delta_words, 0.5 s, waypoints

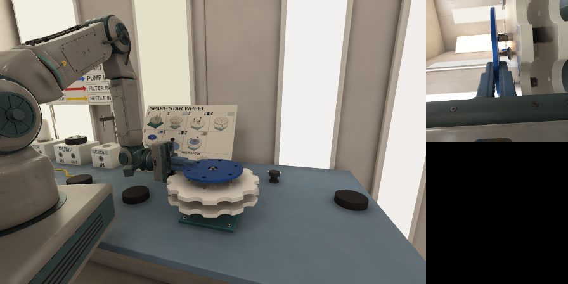R -63 189 535, 88 0 -47, 0 100 0, 6. Base. Camera 1172, -1 23 97, 100 2 0

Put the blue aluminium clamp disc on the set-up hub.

R down 4 tipaway 0 close 6 B500500500
